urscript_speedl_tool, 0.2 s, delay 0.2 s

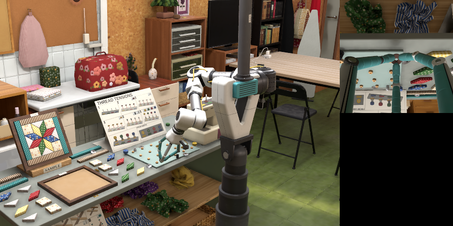R -28 900 1933, -36 88 32, -91 -25 -32, 10, tips 0 -10 199, 10 6 199, -11 6 199. Base. Camera 1717, 0 32 95, 100 -1 0

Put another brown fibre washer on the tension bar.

speedl(in_tool([-0.201, -0.082, -0.111, 0.09, 0.15, 0.00]), a=5)
rq_move(255)
set_thumb([0.000, 0.000, 0.000])
set_index([0.000, 0.000, 0.000])
set_middle([0.000, 0.000, 0.000])
set_base([0.000, 0.000, 0.00])
